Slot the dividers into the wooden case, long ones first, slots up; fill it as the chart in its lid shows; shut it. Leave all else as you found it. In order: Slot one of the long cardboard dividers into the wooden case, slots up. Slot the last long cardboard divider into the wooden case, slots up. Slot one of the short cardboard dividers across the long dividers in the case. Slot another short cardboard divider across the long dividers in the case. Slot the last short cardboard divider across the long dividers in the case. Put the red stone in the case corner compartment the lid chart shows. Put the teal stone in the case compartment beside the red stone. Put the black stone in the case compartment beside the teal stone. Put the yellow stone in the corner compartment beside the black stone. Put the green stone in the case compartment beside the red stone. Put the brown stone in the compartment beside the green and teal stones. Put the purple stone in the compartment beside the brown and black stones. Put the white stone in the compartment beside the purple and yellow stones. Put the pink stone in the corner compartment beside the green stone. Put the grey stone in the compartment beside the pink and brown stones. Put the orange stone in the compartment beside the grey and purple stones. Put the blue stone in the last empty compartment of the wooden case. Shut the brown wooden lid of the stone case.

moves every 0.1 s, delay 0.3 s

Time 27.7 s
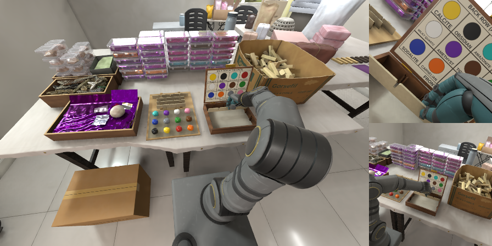C551 R560614371493599512489487599000t512536604i520544605m505545604e539544273

R500501501498502499500
R500504501
R500508501499501499500
R500508501
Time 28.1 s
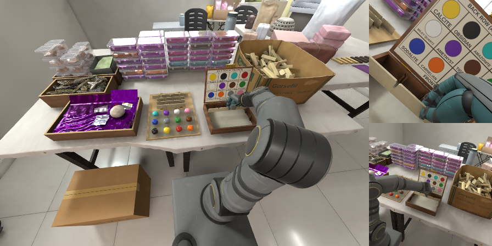C551 R560614371493599511490488599000t512536604i520544605m505545604e539544273

hold
hold
R501501500
hold
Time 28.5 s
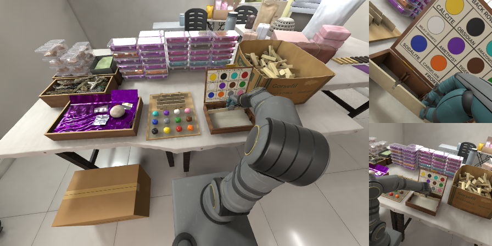C552 R562620368494599511492489599000t512536604i520544605m505545604e541548271

hold
R501499500
R501497501
R500495501
hold
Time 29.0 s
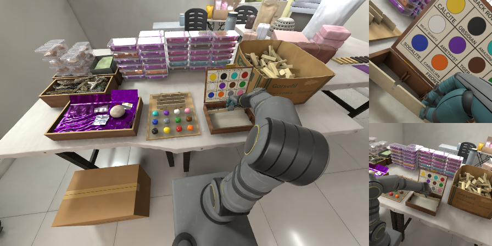C552 R562620368494599511492489599000t512536604i520544605m505545604e541548271

hold
hold
hold
hold
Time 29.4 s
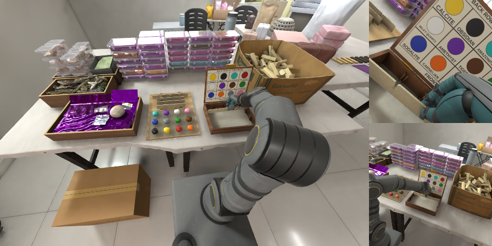C552 R562619368494599511492489599000t512536604i520544605m505545604e541548271

R500496500
R501492500
R501492500
R501494500499501501500
R501498500
hold
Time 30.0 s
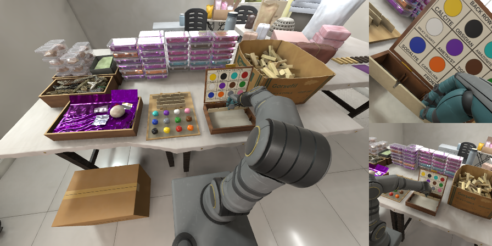C551 R560614371494599510491489599000t512536604i520544604m505545604e539544273

hold
hold
R500502500500500499500
R500504500
